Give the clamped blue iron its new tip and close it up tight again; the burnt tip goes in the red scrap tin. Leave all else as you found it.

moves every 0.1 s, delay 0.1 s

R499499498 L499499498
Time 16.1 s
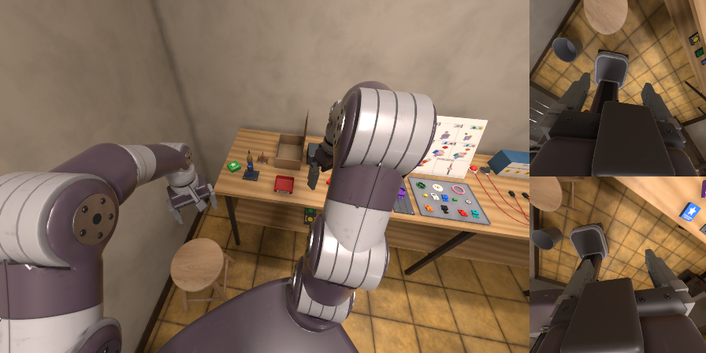C548 R546628358500600500588500547094e532537299 L449641336500600500588500547094e445547277 E472548

B500496495
B500485482
B500470464
B500457449
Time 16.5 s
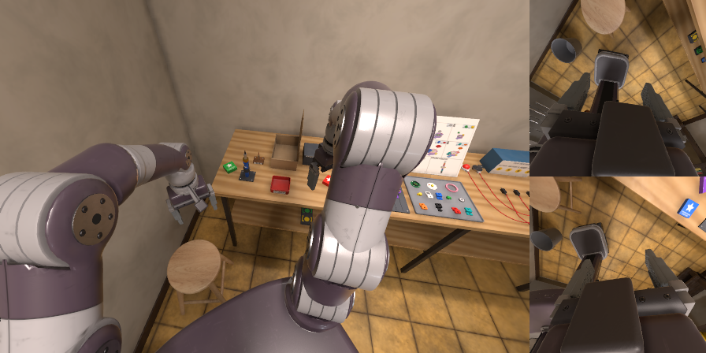C548 R547627359501600500588499547094e535538301 L450641337501600500588499547094e448547279 E472548

B500448438
B499444432
L501499499 B499444432
B499450438
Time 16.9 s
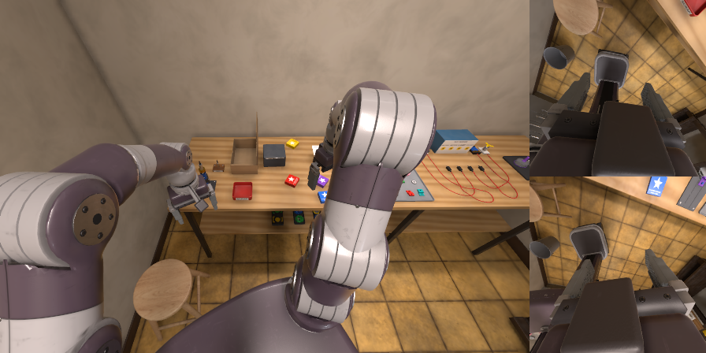C549 R546628358500600500588500547094e531537298 L449641336500600499588501547094e444547276 E472548

R498497496 B500459450
B500472466
B500487484
B504498494
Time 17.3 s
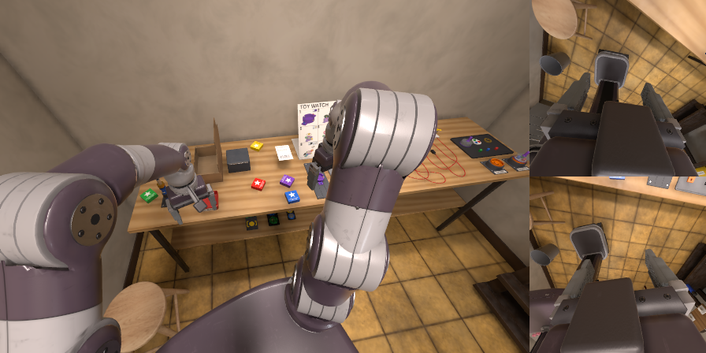C548 R545628358500600500588501547094e529537298 L447640336499600499588501547094e442547276 E472548

B514501495
B526501491
B537501487
B546500483
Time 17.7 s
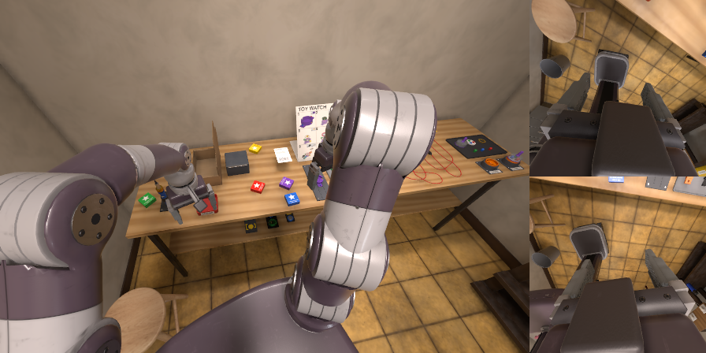C548 R546627359500600500588500547094e532538302 L449640337500600500588500547094e445547280 E472548

B554499479
R498499500 B560499477
B565500475
B567500474
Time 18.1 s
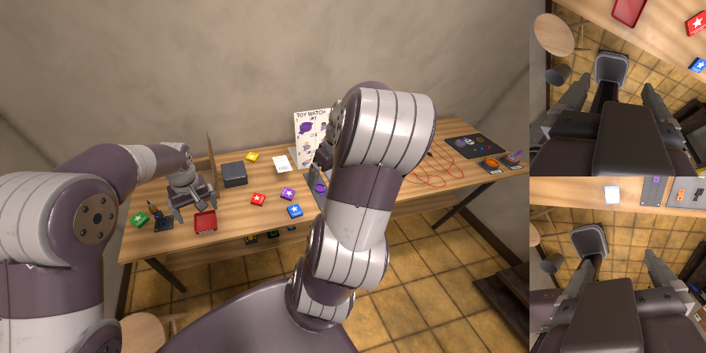C548 R546628359500600500588500547094e531537300 L449640337500600500588500547094e445547278 E472548

B566500474
B565500475
B561500477
B555499479
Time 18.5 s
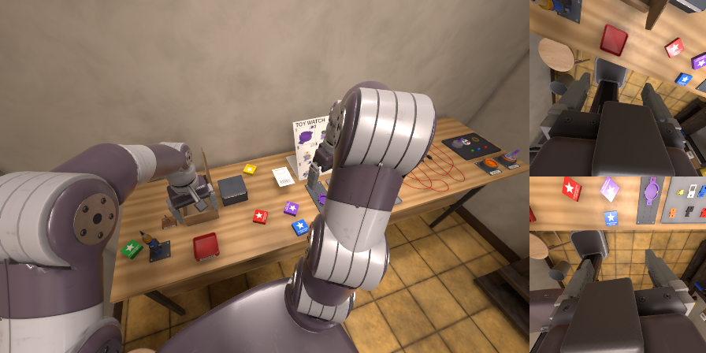C548 R547628358500600500588500547094e532537299 L449641336500600499588500547094e446547277 E472548

B546499482
B537500486
B527501490
B516500494
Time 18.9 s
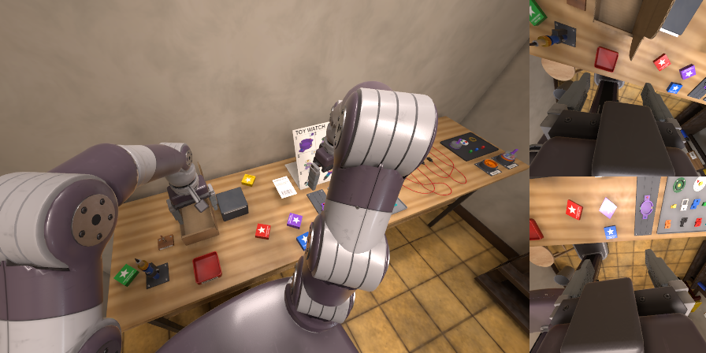C549 R547628358500600500588500547094e532537298 L449641336500600499588500547094e446547276 E472548

hold
hold
hold
hold
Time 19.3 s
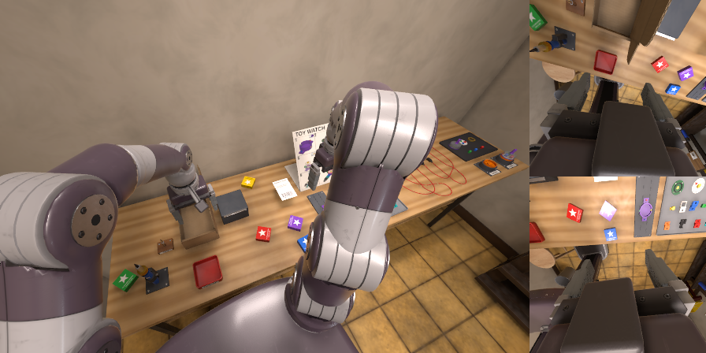C548 R547627358500600500588500547094e531537299 L449640336500600500588500547094e445547277 E472548

hold
hold
hold
hold
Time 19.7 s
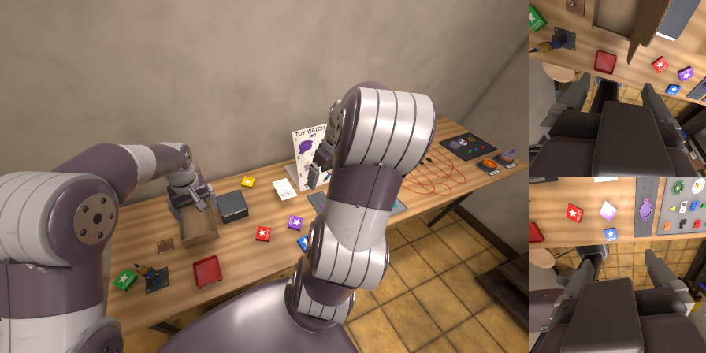C548 R546628358500600500588500547094e532537299 L449641336500600499588500547094e445547277 E472548

hold
hold
hold
E513504
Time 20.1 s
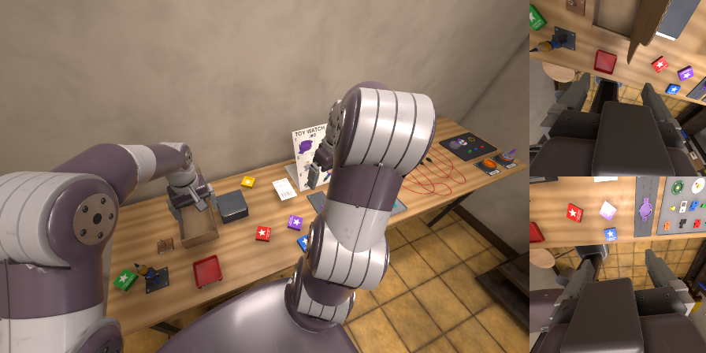C548 R546628358500600500588500547094e532537300 L449640337500600499588500547094e445547278 E472548

E540513
E576525
E608536
E628543
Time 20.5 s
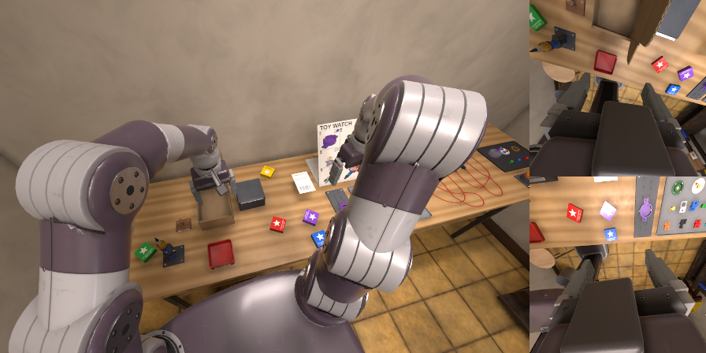C553 R576626344500600500597500525094e547536291 L476639346500600499597500524094e458546290 E486553

E632544
E620540
E591530
E555518
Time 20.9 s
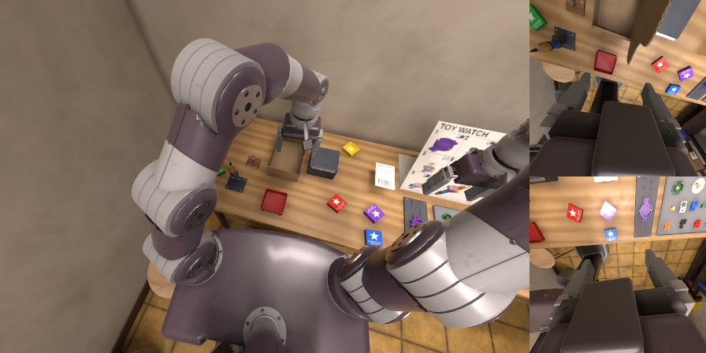C562 R619623300500600500598500478094e569533265 L530636347500600499598500478094e489543305 E513562

hold
hold
hold
hold
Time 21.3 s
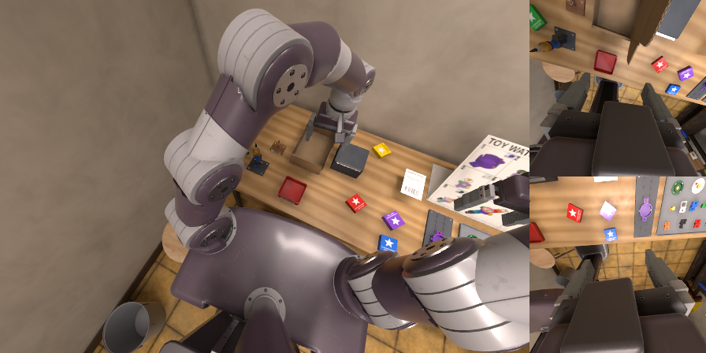C564 R627623284500600500594500465094e573532256 L545635343500600500594500465094e499542306 E520564

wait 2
L489502502500510500460
L479506505500521500460
L467510509500534500471
L458513512500543500500
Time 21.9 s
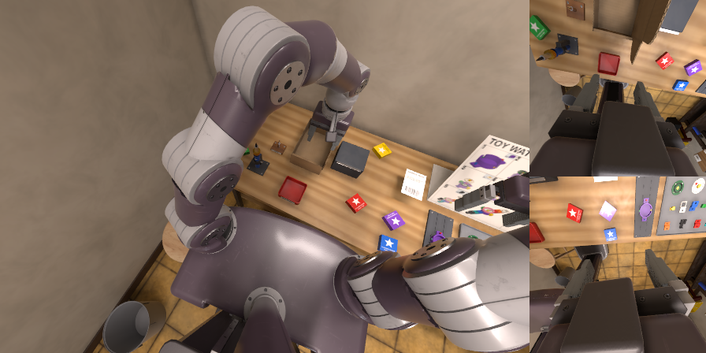C564 R626623284500600500594500465094e572532256 L540637344500600499585500447050e495541307 E520564

L452514514500549500500
L451515514500551500500
L451515514500551500500
L451515514501552500500
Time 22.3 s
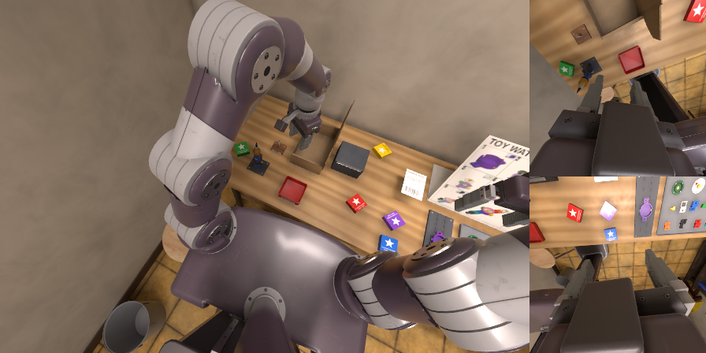C564 R627623284500600500594500465094e573532256 L521644350500600499531499405050e488540310 E520564

L450515514501552501500
L451515514501552501500
L453517513501551501500
L458520512501550501500
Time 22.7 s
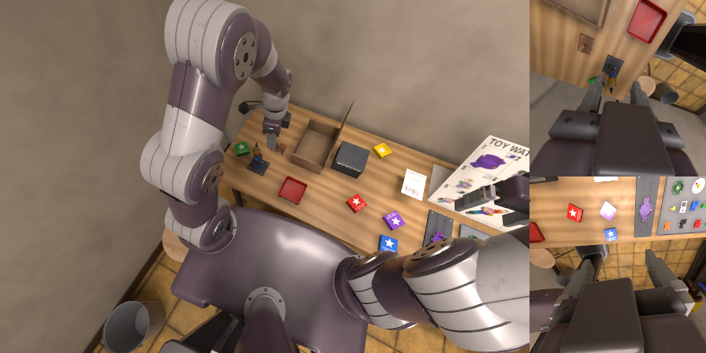C564 R627623284500600500594500465094e573532256 L502650356500600499458499409050e480542315 E520564

L469525508501547501500
L482529505500542501500
L493532502500538500500
L498533500501535500500
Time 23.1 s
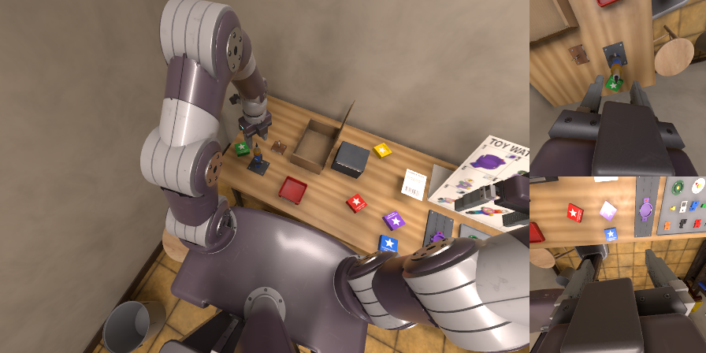C564 R627622284500600500594500465094e573532256 L491661359500600499412499452050e479548324 E520564

L499533499501533500500
L499531499501531500500
L499524499501525500500
L499516499501517500500
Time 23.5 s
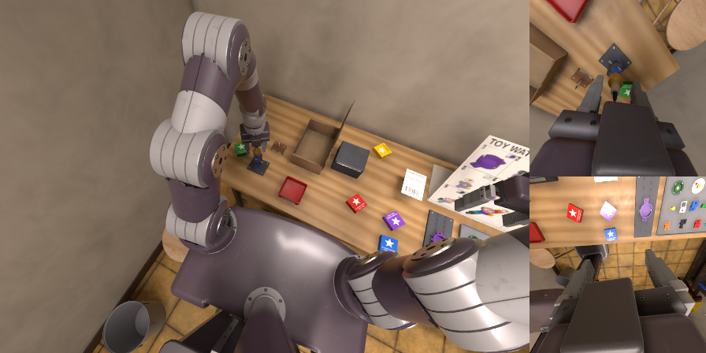C564 R627623284500600500594500465094e573532256 L491675359500600499400500497050e481556331 E520564

L500508499501509500500
hold
hold
hold
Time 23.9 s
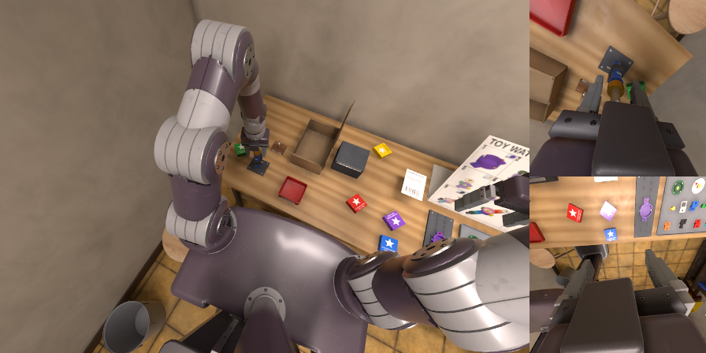C564 R627623284500600500594500465094e573532256 L491678359499600500400499509050e482557332 E520564

hold
hold
hold
L498498499
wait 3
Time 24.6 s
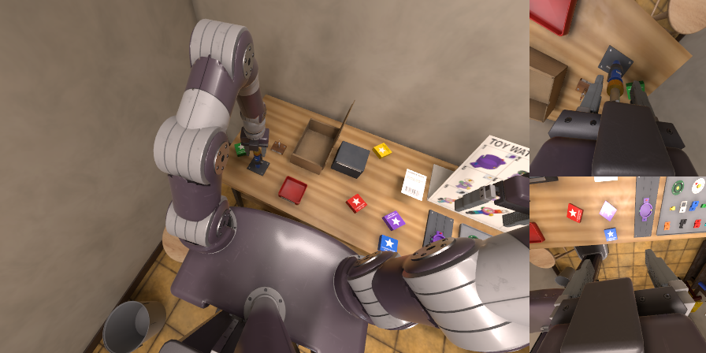C564 R627623284500600500594500465094e573532256 L491678359500600500400500509050e482557332 E520564

L501498501500500500485
L502496502
hold
L500498500500500500465
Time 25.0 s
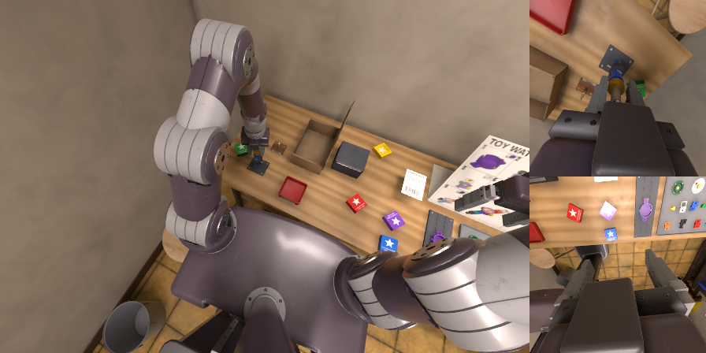C564 R627623284500600500594500465094e573532256 L491677360499600500400499509035e482557331 E520564

hold
hold
hold
L498499499500496500500
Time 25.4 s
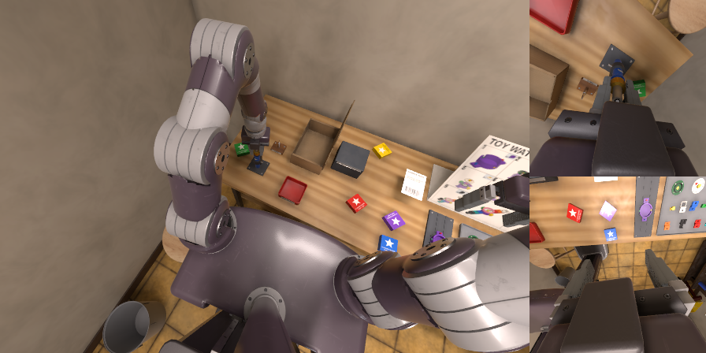C564 R627623284500600500594500465094e573532256 L491677360499600500400499509026e482557331 E520564

L498499499500475499500
L498499499500452499500
L498499499500440500500
L498499499500437500500
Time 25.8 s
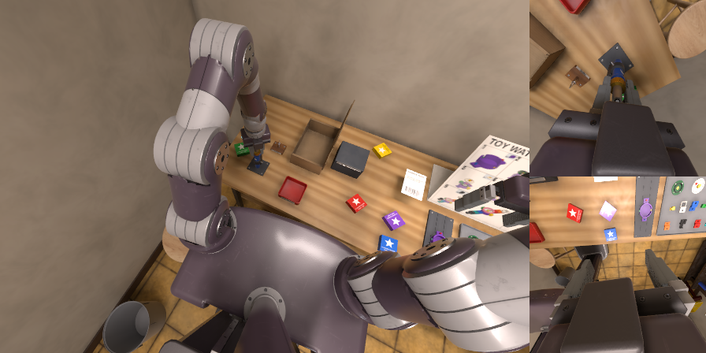C564 R627623284500600500594500465094e573532256 L491677360500600500411500454026e481557331 E520564

L498499499500437500500
L498499499500437500500
L498499499501437500500
L498499499501437500500
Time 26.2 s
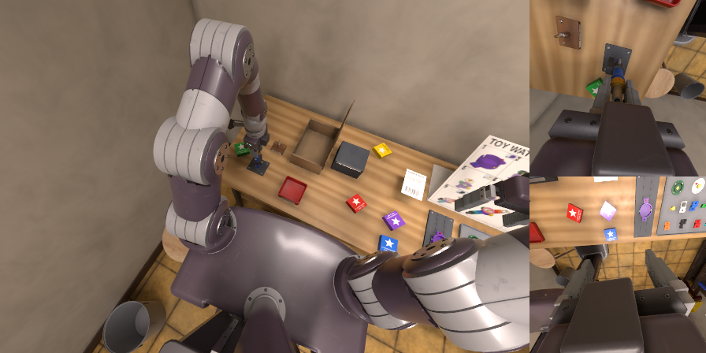C564 R627623284500600500594500465094e573532256 L491677360500600500480500402026e481557331 E520564

L498499499501437499500
L498499499501437499500
L498499500501437500500
L498499500500437500500
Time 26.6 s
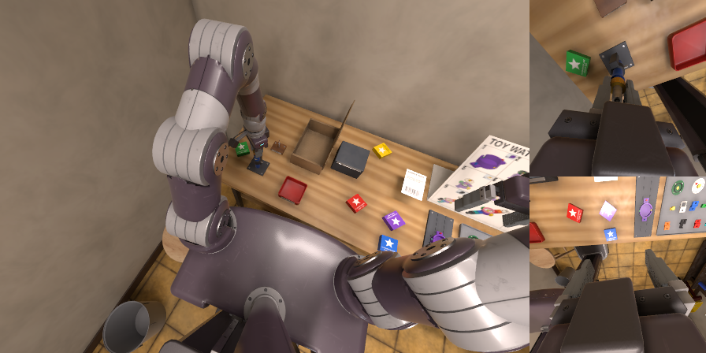C564 R627623284500600500594500465094e573532256 L491677360500600500565500424026e481557331 E520564

L498499500500438500500
L498499500500437500500
L498499500500437500500
L498499500500438500500
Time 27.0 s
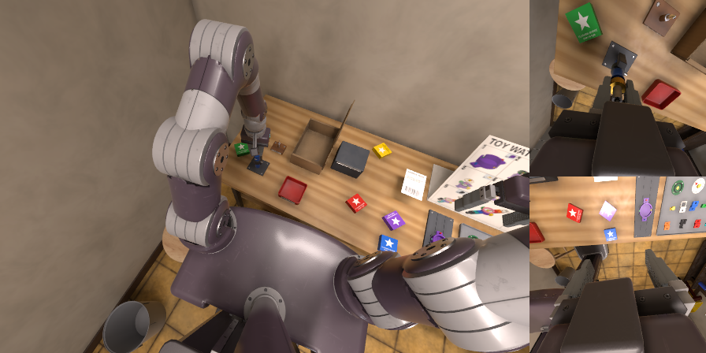C564 R627623284500600500594500465094e573532256 L491677360499600500600501503026e481557331 E520564

L498499500500438500500
L498499500501438500500
L498499500501437500500
L498499499501437500500
